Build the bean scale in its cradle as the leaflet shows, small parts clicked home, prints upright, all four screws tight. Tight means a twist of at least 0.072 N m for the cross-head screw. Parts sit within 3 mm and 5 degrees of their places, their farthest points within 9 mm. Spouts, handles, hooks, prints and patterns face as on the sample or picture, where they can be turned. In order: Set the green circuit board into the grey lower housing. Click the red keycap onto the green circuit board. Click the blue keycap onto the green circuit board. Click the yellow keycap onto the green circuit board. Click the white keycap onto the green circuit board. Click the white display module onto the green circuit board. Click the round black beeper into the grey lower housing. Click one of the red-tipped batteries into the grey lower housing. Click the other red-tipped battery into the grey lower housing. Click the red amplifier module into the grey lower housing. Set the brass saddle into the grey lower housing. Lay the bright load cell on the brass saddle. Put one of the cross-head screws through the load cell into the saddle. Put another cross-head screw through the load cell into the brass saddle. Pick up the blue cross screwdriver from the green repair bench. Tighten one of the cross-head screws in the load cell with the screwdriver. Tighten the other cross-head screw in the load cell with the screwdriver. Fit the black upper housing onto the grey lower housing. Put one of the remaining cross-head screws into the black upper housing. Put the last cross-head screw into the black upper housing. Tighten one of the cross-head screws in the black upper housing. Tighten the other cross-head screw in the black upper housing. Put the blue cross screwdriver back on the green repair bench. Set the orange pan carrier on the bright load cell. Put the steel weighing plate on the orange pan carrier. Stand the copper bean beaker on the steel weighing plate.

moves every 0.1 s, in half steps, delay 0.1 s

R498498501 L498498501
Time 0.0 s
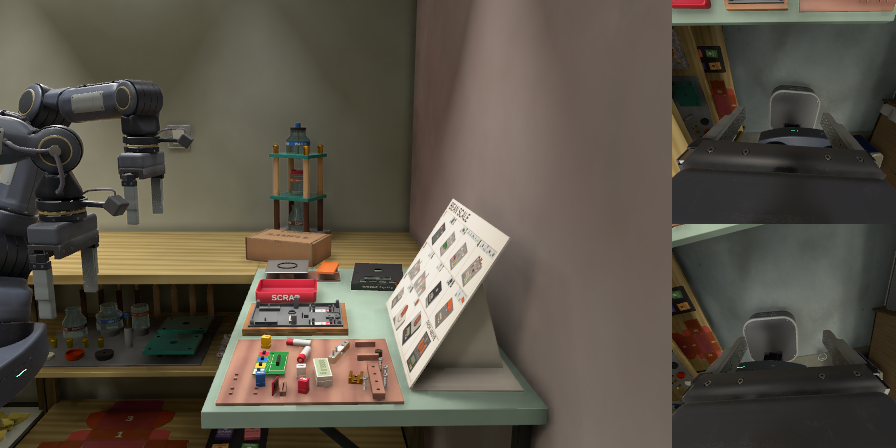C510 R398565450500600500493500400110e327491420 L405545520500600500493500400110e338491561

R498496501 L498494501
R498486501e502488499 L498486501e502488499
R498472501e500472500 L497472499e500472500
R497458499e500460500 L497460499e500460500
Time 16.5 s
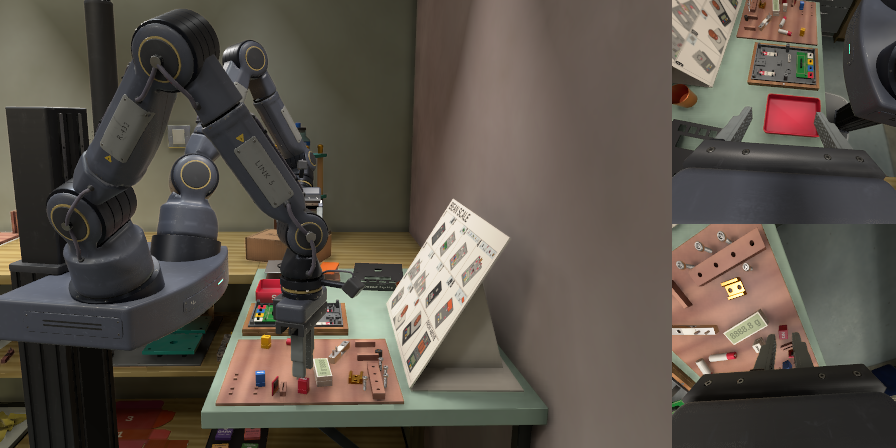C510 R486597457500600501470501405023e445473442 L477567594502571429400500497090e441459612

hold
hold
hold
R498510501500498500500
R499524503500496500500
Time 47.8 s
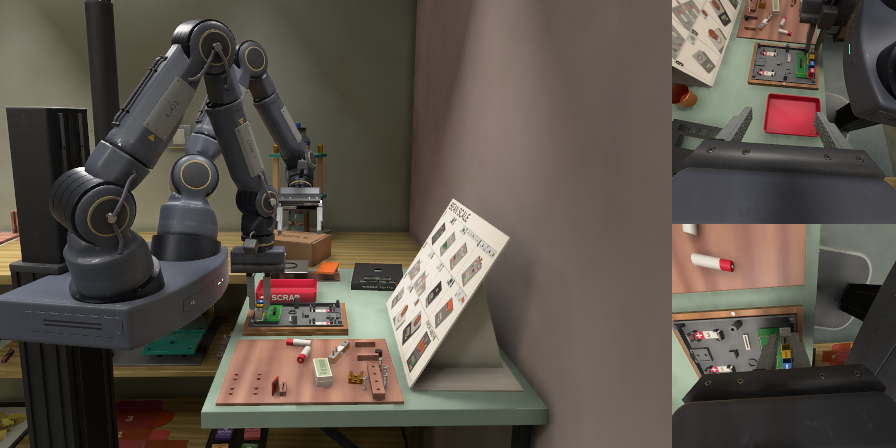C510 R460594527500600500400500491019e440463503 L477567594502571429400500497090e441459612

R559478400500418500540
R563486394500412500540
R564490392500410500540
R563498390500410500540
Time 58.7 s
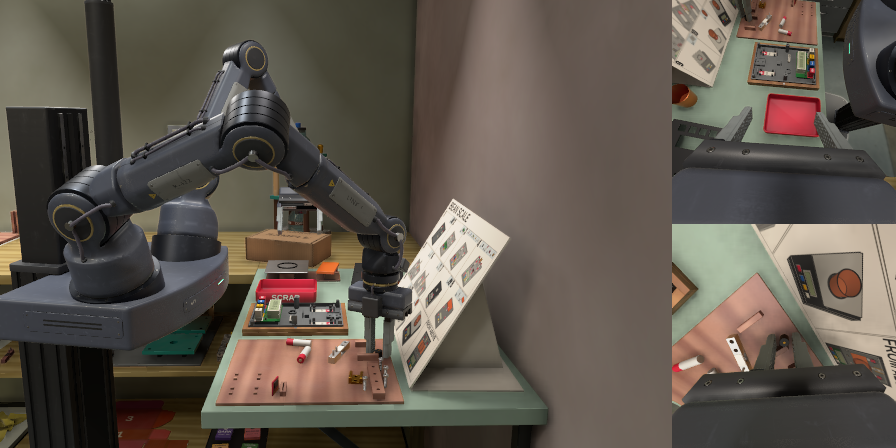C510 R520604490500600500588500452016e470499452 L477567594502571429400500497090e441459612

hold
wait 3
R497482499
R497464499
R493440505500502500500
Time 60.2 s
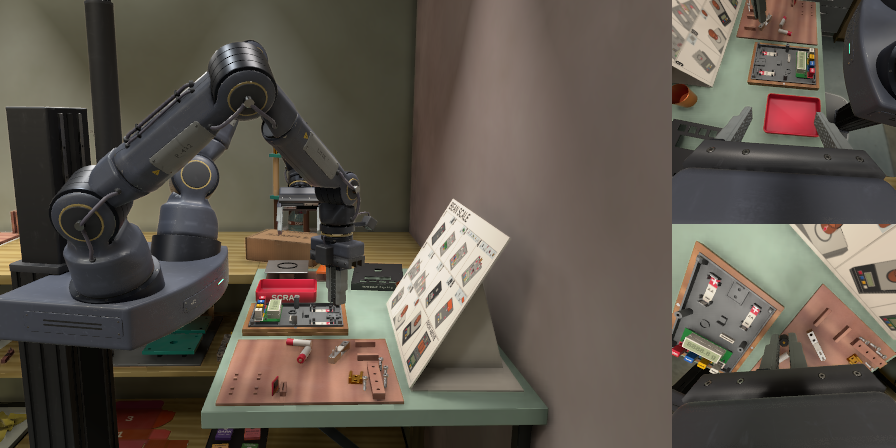C510 R498587518500600499566500425013e463481465 L477567594502571429400500497090e441459612

R416510598502538499500
R416518598502538499500
R423522588500534500500
R443536564500524500500
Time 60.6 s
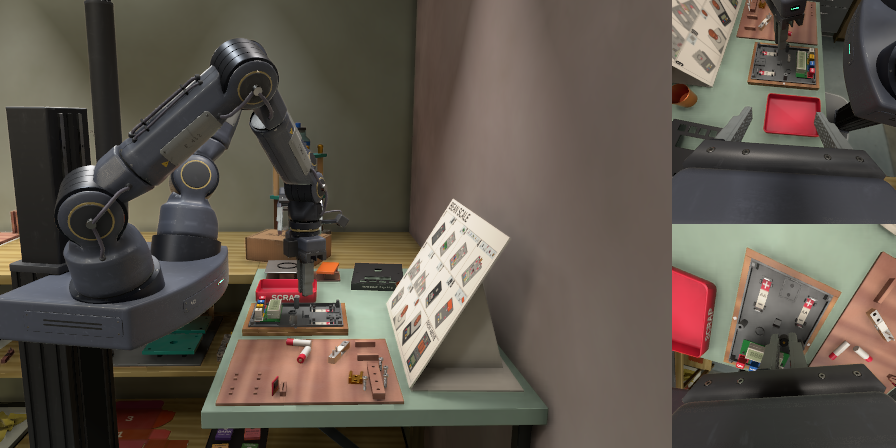C510 R481590538500600500545500411013e461477483 L477568594502571429400500497090e441459612

R468546536500514500500e510524548
R486544513
R496532502
R499516498502500499500
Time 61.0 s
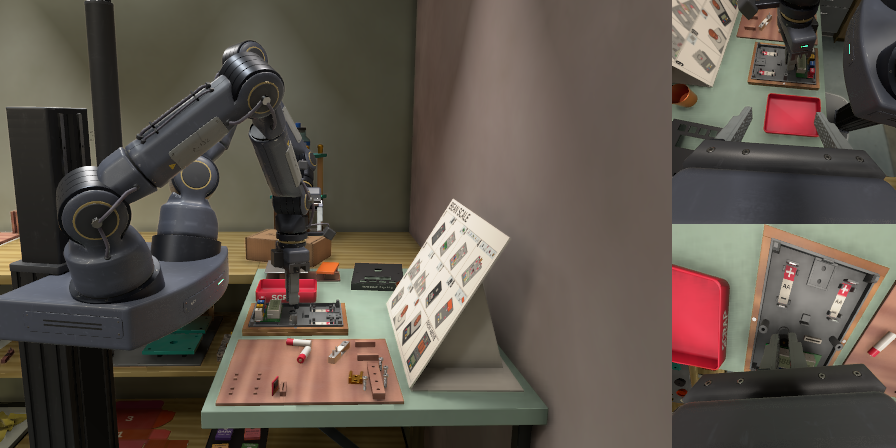C510 R475598545500600499537499407013e462481495 L477568594502571429400500497090e441460612

hold
hold
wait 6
R497504499
R497510499
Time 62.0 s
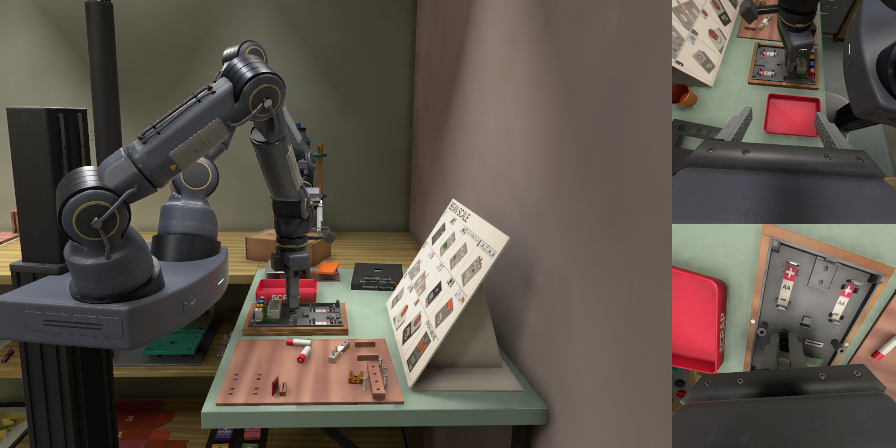C510 R476600545500600500537500407013e462482495 L477568594502571429400500497090e441460612

R497514499
R500514500
R500514500
R497514499
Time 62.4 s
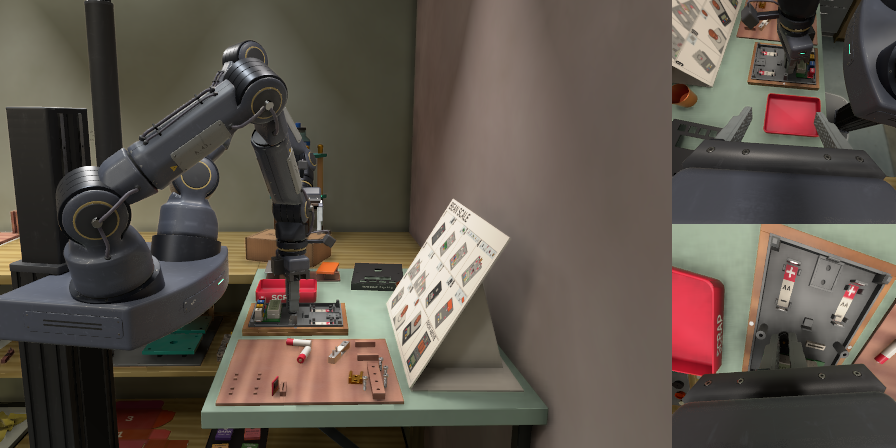C510 R476602545500600500537500407013e463483497 L477568594502571429400500497090e441459612

R497512499
hold
hold
hold
R497506499
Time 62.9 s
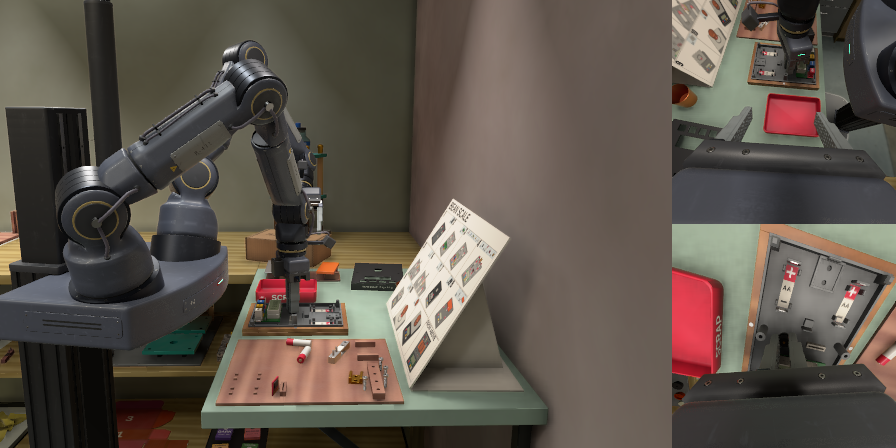C510 R476603545500600500537500407013e463484497 L477568594502571429400500497090e441460612

R497500499500500500510
R497500499500500500507
hold
hold
R497494499
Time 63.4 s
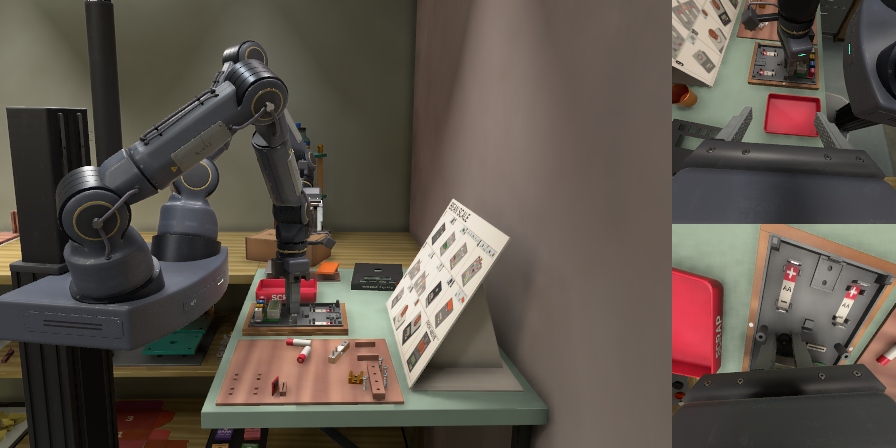C510 R476603546500600500537500407023e463484497 L477568594502571429400500497090e441460612

R499482498
R499464494500498500500
R501448478500490500500
R506440454500478500500
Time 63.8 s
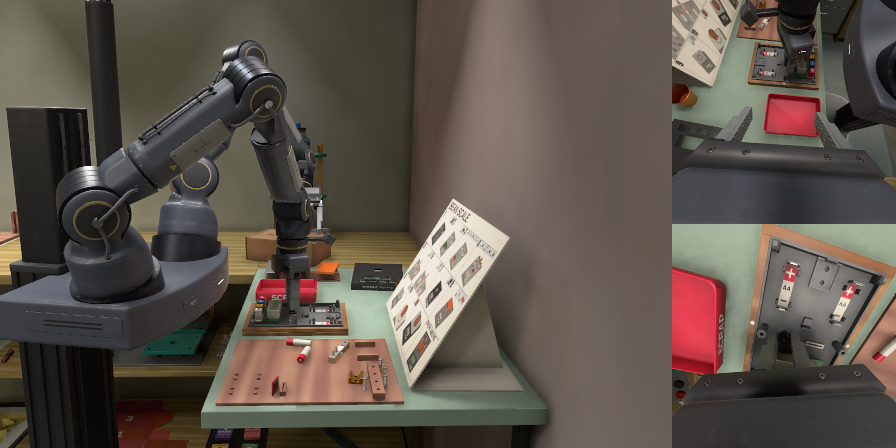C510 R476600545500600500537500407020e462482496 L477567594502571429400500497090e441459612

R515454419500460500500
R519470389500446500504
R523486372500438500500
R522494370500434500500e489504380
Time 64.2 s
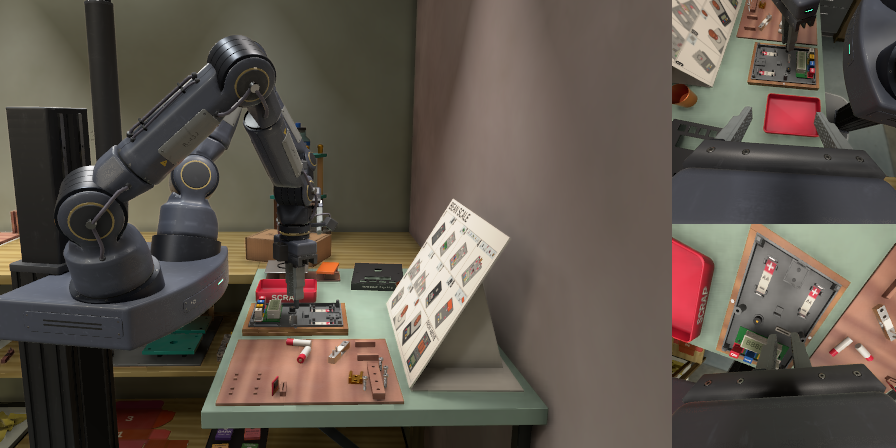C510 R479590530500600500560500420020e460476478 L477567594502571429400500497090e441460612

R521504373500434500500
R521512373500436500500
R520520385500442500500
R516524410498454501500
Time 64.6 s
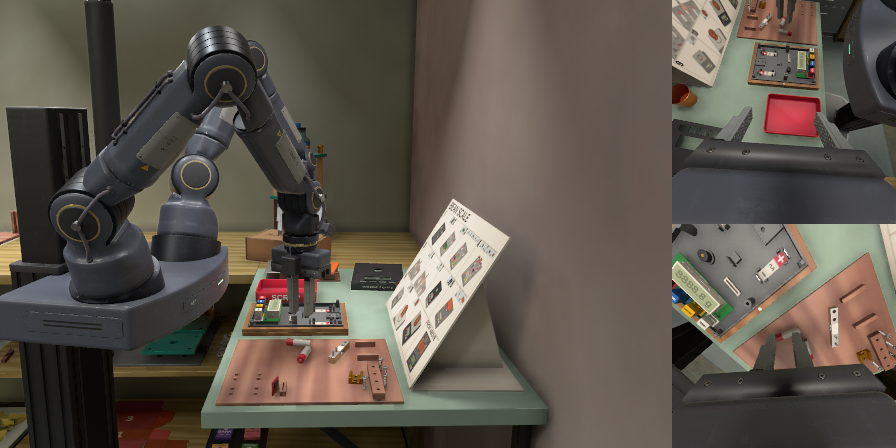C510 R483591504500600501589500455024e456477455 L477567594502571429400500497090e441460612

R508528448497472499500
R502526480
R498516496
R498506501500500500500
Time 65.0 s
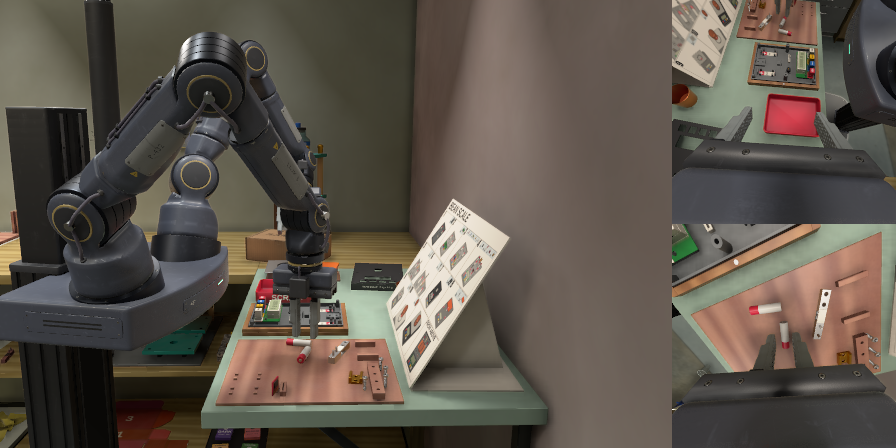C510 R486596491500600500597500476024e456481447 L477567594502571429400500497090e441460612

hold
hold
R499498498
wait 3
R498508496
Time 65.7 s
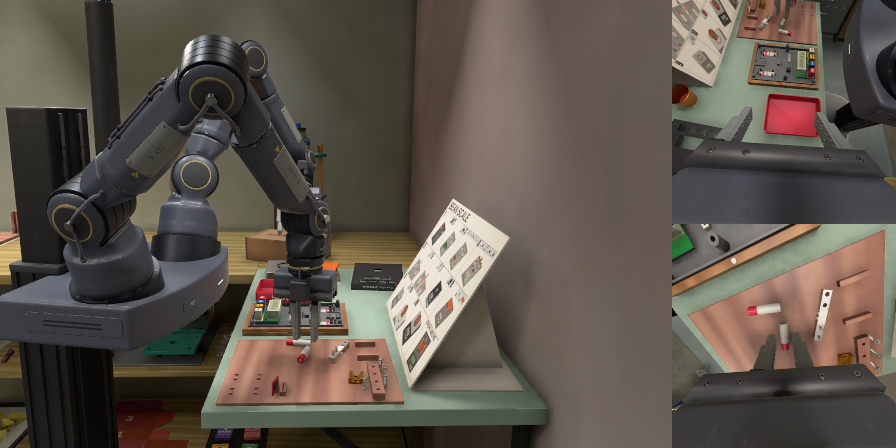C510 R486597491500600500597500476024e456481447 L477567594502571429400500497090e441460612

R497518493
R497528493500498500500
R498530494
R498528496
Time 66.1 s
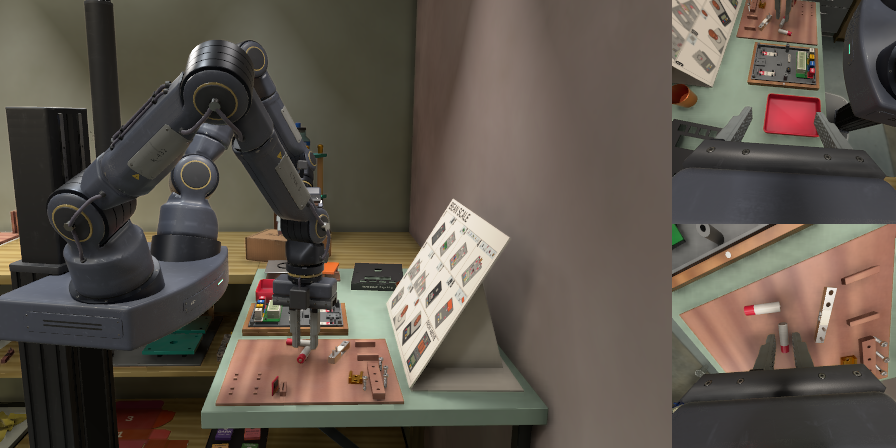C510 R486601490500600500597500476024e458483447 L477567594502571429400500497090e441460612

R499518498
R497510499
hold
hold
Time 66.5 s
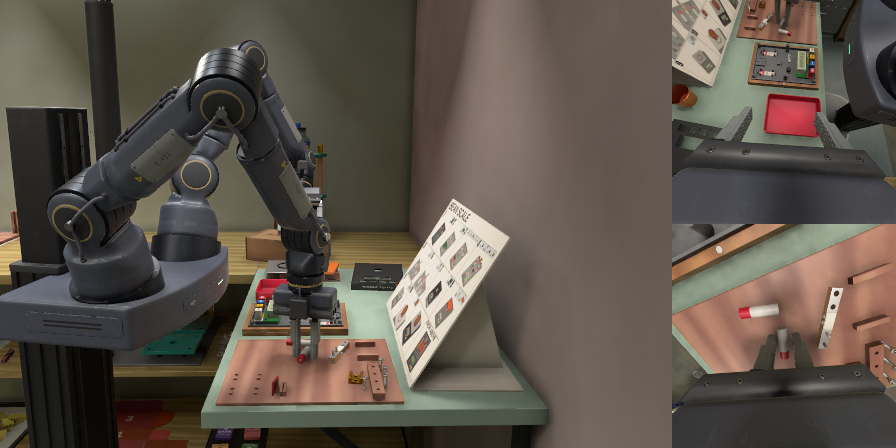C510 R486605490500600500597500476024e460485448 L477567594502571429400500497090e441460612

R498498501500500500477
hold
hold
hold
hold
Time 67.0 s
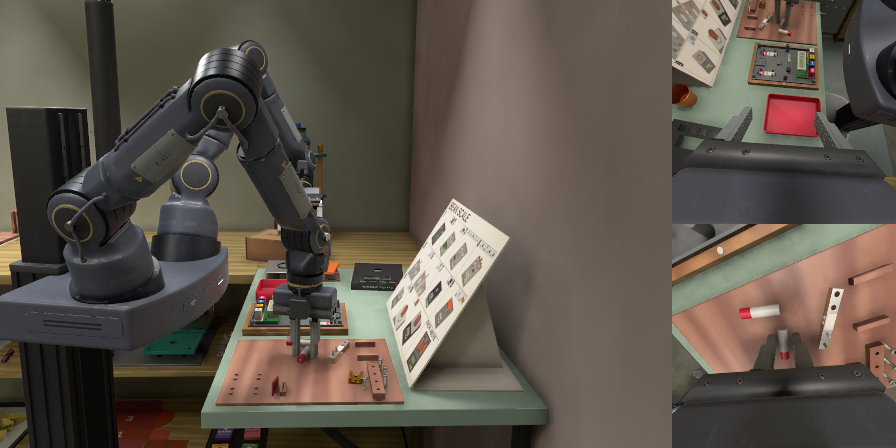C510 R486605490500600500597500476024e460485448 L477567594502571429400500497090e441460612

hold
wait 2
R499482498
R497464499
R498442505500494500500
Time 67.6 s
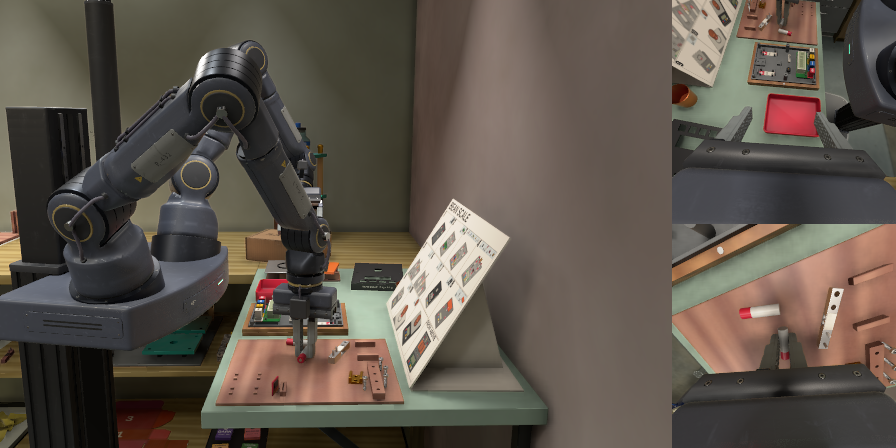C510 R486604490500600500597500476013e459485448 L477568594502571429400500497090e441460612

R499434518500484500500e473474488
R505444546500458500500
R508464573500434500500
R508478595500416500500
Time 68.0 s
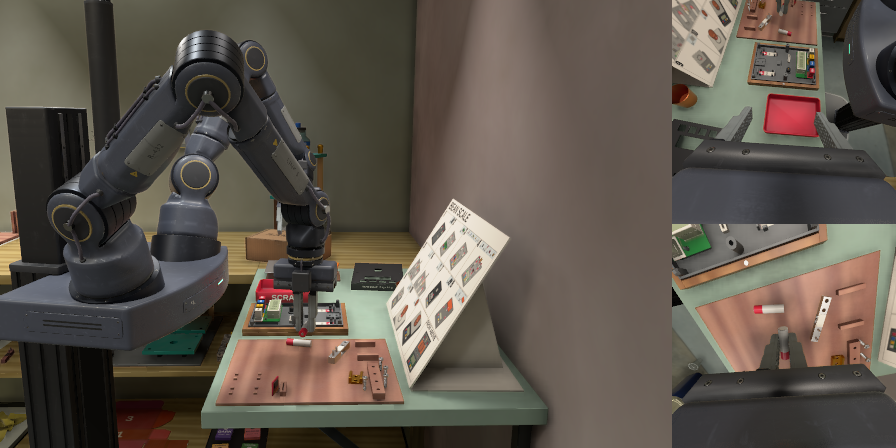C510 R486592495500600500600500490013e455480446 L477567594502571429400500497090e441460612

R510484603500410500500
R509490605502406499500
R509496607502404499500
R508502603502406499500
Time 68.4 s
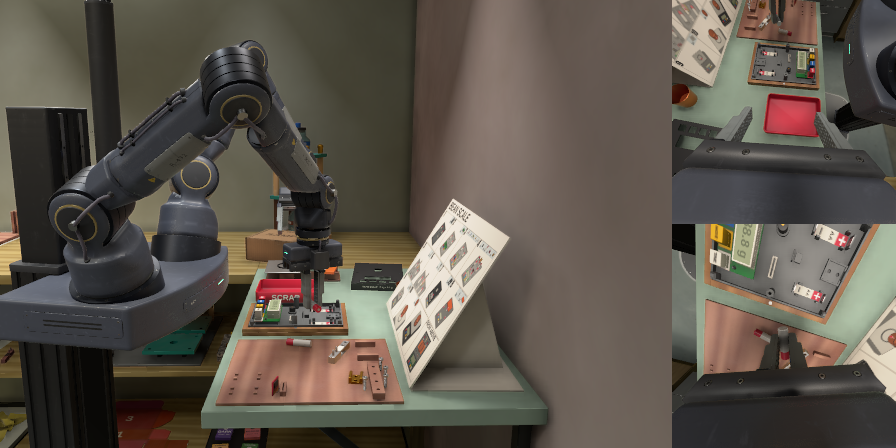C510 R489588515500600500586500551013e463485456 L477568594502571429400500497090e441459612

R510506603500406500500e544554566
R509510601500408500500e541558569
R508516595502414499500
R505526576502430499500
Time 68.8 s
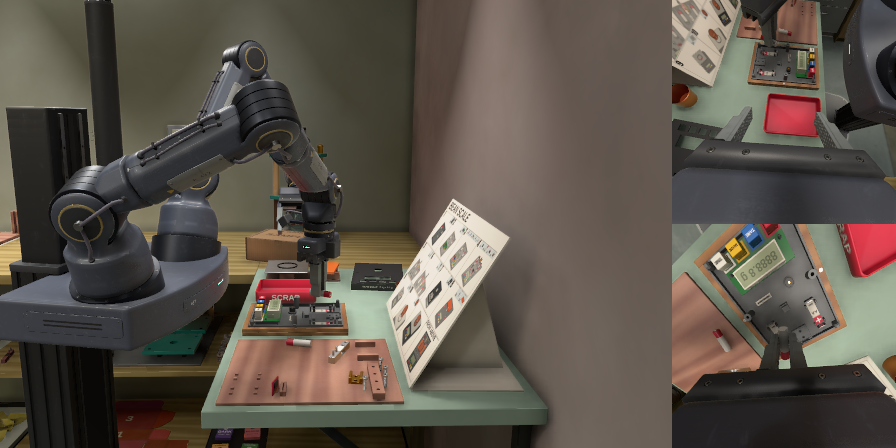C510 R491589534499600499543501590013e472496470 L477568594502571429400500497090e441459612

R503536553501448497500
R501536528501472497500
R500528509502490499500
R499516498
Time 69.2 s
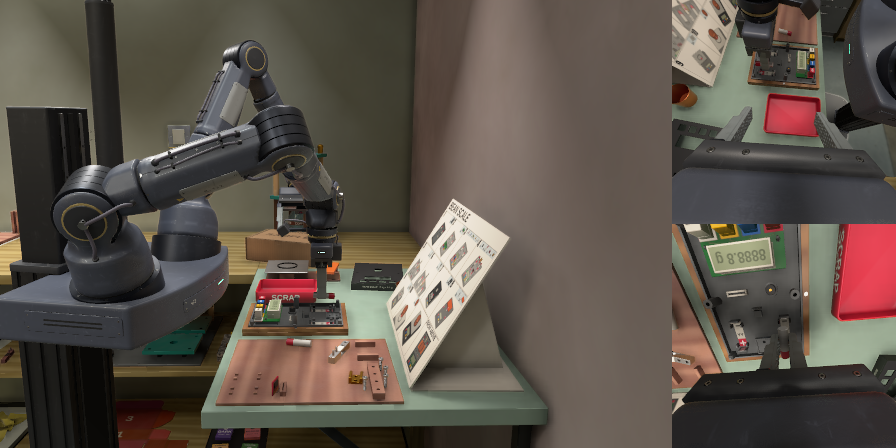C510 R492596549500600500498500600013e476504480 L477568594502571429400500497090e441459612

hold
hold
R497498499
hold
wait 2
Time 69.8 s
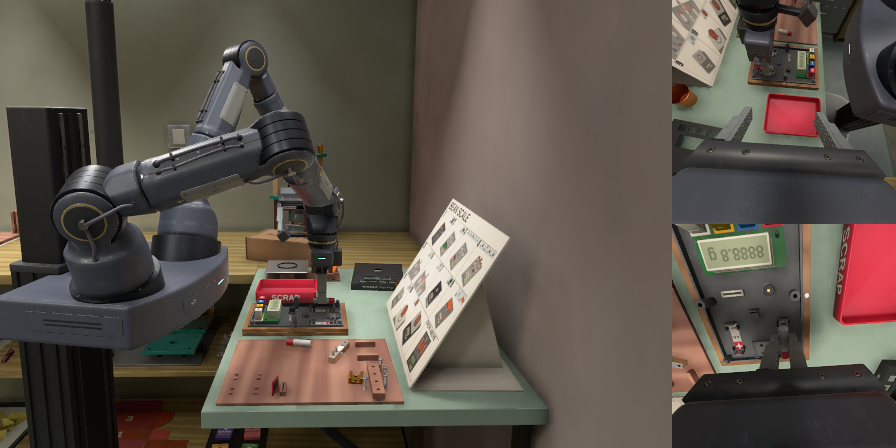C510 R492599549500600500497500600013e477505480 L477568594502571429400500497090e441459612

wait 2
R497502499
R496506500
R496510500
R497512499
R497516499
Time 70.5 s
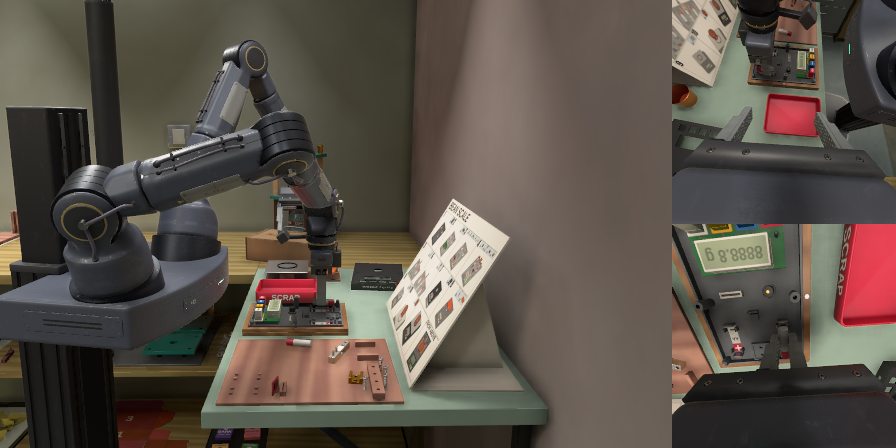C510 R492600549500600500497500600013e477506481 L477567594502571429400500497090e441459612

R497520499
R499522498
R499522498
R499522498
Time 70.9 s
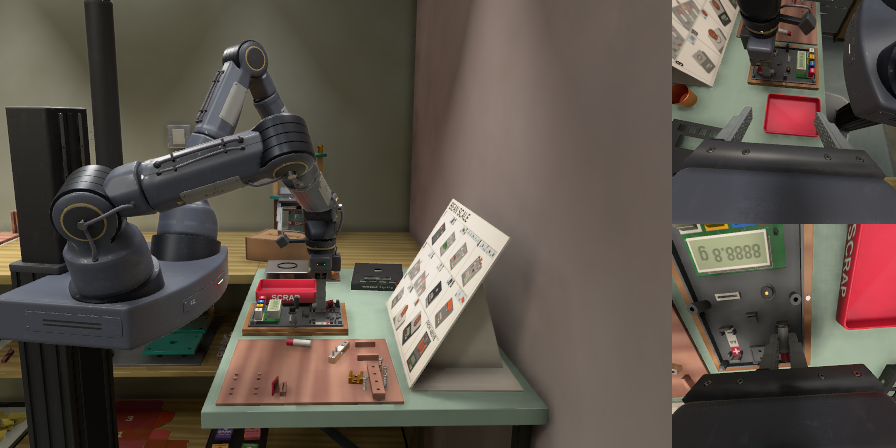C510 R492602549501600500497500600013e477507481 L477568594502571429400500497090e441459612

R499520498
R501522497
R501520497499500498500
R501520497
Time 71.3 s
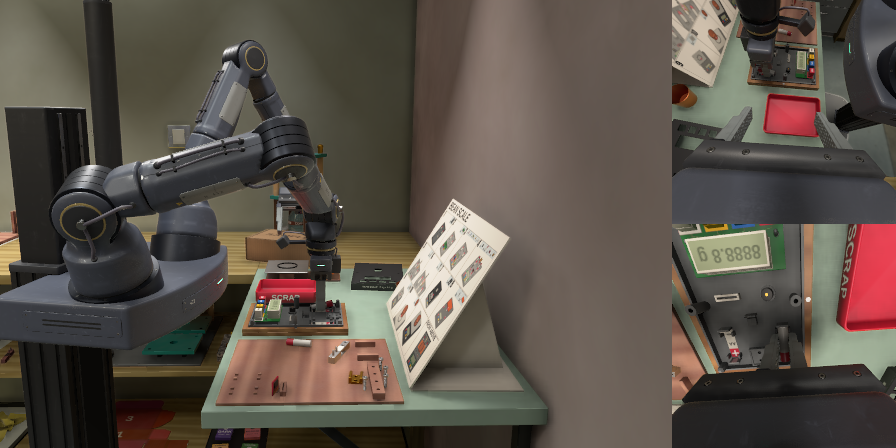C510 R491603550499600500497500600013e477508482 L477567594502571429400500497090e441459612

hold
hold
R501522497
hold
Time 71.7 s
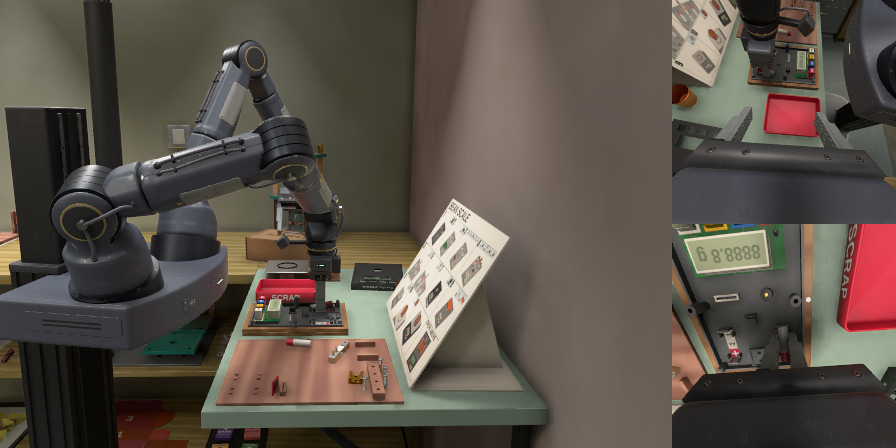C510 R491603550500600500497500600013e477508482 L477568594502571429400500497090e441460612

R501524497
R501526497
R501528497
R501528497
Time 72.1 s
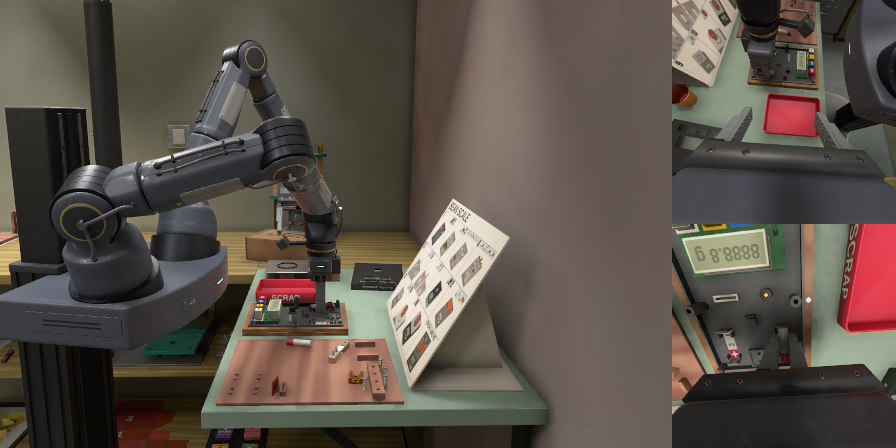C510 R491604550500600500497500600013e477508482 L477567594502571429400500497090e441460612

hold
hold
hold
R501524497
R501526497
hold
R501528497
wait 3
R501514497e504512498
R501502497500500500510
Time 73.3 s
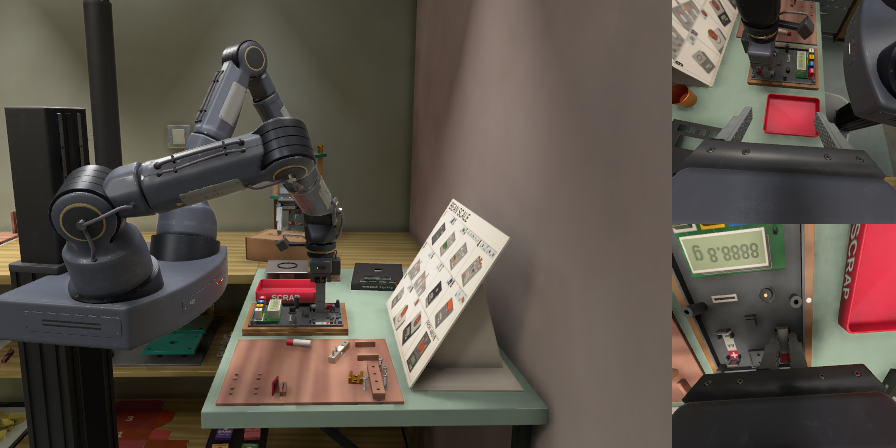C510 R491604550500600500497500600013e478508482 L477567594502571429400500497090e441460612

R501500497500500500506
hold
hold
hold
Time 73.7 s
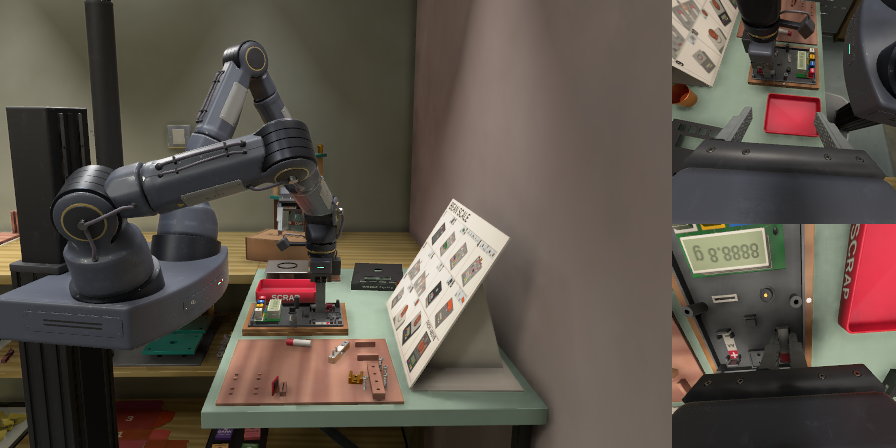C510 R491604550499600500497500600013e478509482 L477567594502571429400500497090e441459612

hold
R499498498
R499490498
R499480498
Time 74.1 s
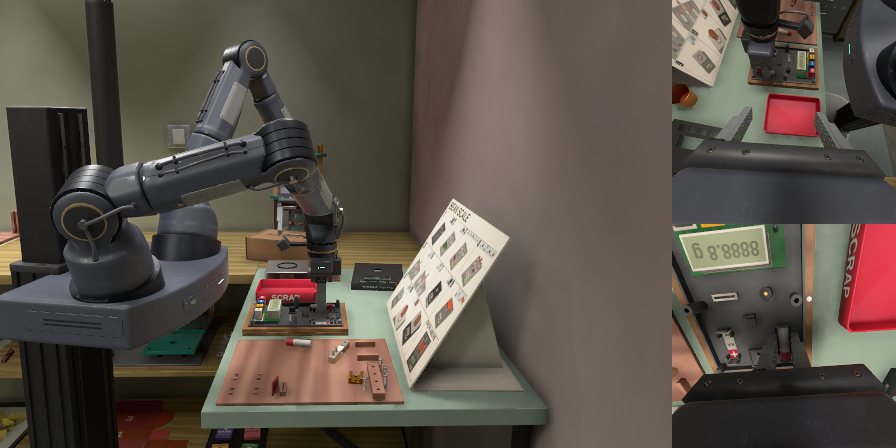C510 R492604549500600500497500600019e478509482 L477567594502571429400500497090e441459612

R502472499
R506472498
R511480500
R514492498
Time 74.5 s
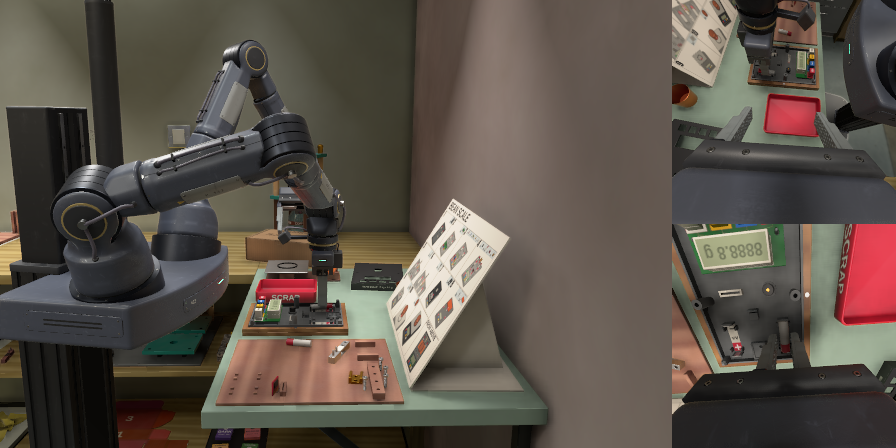C510 R493599549500600500497500600019e477506481 L477567594502571429400500497090e441459612

R510498498
hold
hold
R497500499500500500481
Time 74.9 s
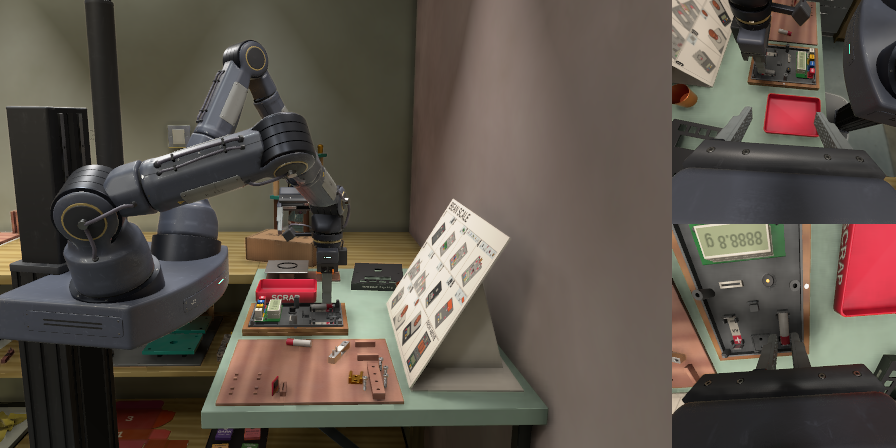C510 R495598549500600500497500600019e477506481 L477567594502571429400500497090e441459612

hold
hold
hold
hold
hold
